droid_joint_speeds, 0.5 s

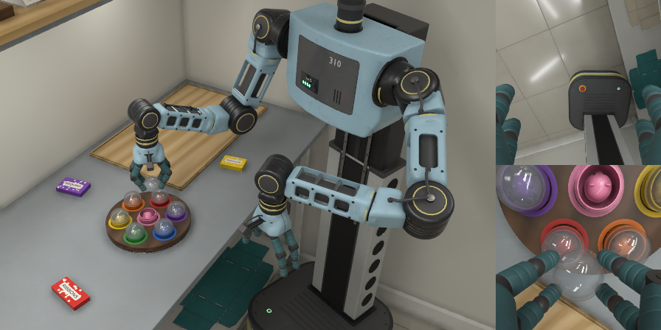R joints 15 7 5 98 5 -114 23, 456 -296 84, -1 -1 -100, 89 -45 -1, 33, tips 19 -25 130, 19 25 131, -19 24 131, -19 -25 131. L joints 56 45 -72 114 -114 93 -26, 411 151 135, 0 0 -100, 0 -100 0, 112, tips 19 66 131, 19 -66 131, -19 -66 131, -19 66 131. Torso joints 775. Base. Camera 1042 808 1051, -52 -61 -59, -77 64 2

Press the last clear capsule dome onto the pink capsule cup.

[0.24, -0.13, -0.14, -0.34, -0.10, 0.10, 0.15, 0.84, 0.000, 0.000, 0.000, 0.000, 0.000, 0.000, 0.000, 0.000, 0.000, 0.000, 0.000, 0.000, 0.00, 0.00, 0.00, 0.01, 0.00, 0.00, 0.00, 0.00, 0.000, 0.000, 0.000, 0.000, 0.000, 0.000, 0.000, 0.000, 0.000, 0.000, 0.000, 0.000, 0.000, 0.000, 0.000, 0.000]
